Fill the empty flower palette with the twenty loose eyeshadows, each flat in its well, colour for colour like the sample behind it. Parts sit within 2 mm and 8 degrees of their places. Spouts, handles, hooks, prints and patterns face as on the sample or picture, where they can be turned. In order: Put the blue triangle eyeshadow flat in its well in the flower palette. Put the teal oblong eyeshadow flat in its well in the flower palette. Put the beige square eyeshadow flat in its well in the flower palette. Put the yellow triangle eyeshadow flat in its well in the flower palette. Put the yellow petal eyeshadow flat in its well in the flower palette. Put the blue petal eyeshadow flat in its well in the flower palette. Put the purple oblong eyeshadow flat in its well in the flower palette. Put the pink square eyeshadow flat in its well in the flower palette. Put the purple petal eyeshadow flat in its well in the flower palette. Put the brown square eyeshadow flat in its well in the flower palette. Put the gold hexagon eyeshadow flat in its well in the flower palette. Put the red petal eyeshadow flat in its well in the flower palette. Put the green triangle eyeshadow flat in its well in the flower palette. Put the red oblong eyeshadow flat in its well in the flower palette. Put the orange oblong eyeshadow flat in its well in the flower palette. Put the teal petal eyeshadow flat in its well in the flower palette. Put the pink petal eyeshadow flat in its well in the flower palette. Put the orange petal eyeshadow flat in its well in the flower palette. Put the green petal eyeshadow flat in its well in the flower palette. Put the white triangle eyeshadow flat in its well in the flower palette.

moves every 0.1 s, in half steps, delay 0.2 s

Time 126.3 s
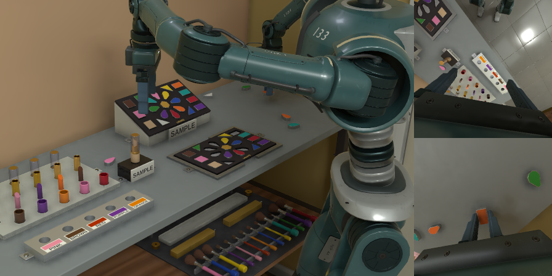C525 R560702772500600500479500598021e594597728 L475643594500600499495499400110e506591526

R458500400500474500500
R458500400500474500500
R460500399498476500500e502492499
R459498401498476501500
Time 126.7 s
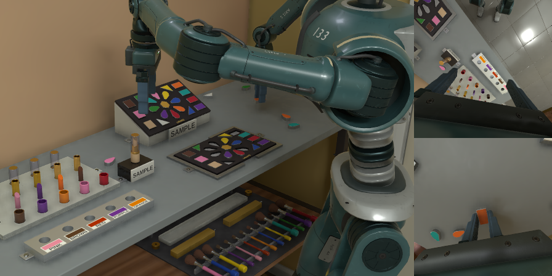C525 R550702749500600501459500591021e594591727 L475643594500600499495499400110e506591526

R459500401500474502500
R461500401500474500500
R459500401500474500500
R459500401500476500500
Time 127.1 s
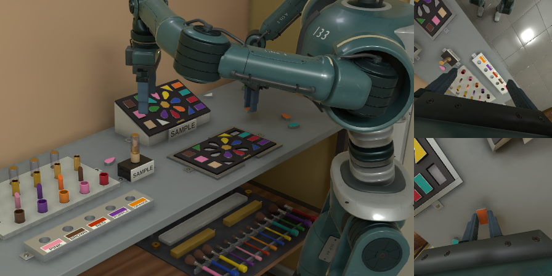C525 R542702731500600500445500583021e593592727 L475643594500600499495499400110e506591526

R462504406498476500500
R464508414498476500500
R473512435500476500500
R484514459500480500500
